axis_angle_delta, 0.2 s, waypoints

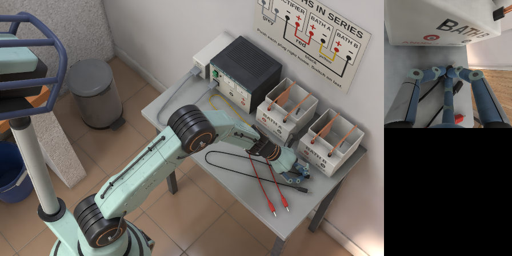R 595 -276 858, 37 -64 -68, -57 -73 37, 6, tips 0 -13 144, 5 3 141, -11 8 144. Base. Camera -132 -551 2391, 33 39 -86, 71 -70 -4

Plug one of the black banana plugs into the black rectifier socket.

position: 0.0 0.4 2.7; rotation: 0.00 0.00 1.00 2.0; gripper: 0.0; thumb: 0.0 0.4 -0.2; index: 0.0 0.0 0.1; middle: 0.5 -0.8 -0.4
